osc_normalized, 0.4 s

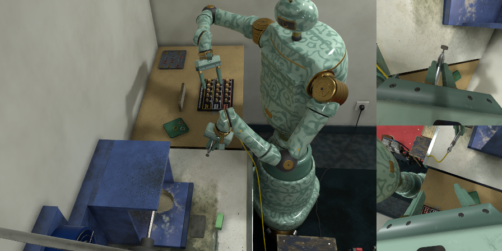R 358 -165 287, 6 52 -85, 100 3 9, 72. L 488 86 174, 30 -26 -92, 71 -59 40, 15. Base. Camera 851 1018 1358, -20 -67 -72, -92 38 -10

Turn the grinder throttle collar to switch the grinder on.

[0.089, -0.171, 0.010, 0.342, 0.364, -0.636, 0.09, -0.096, -0.546, 0.149, -0.087, -0.123, -0.064, 1.00, 0.000, 0.000, 0.000]
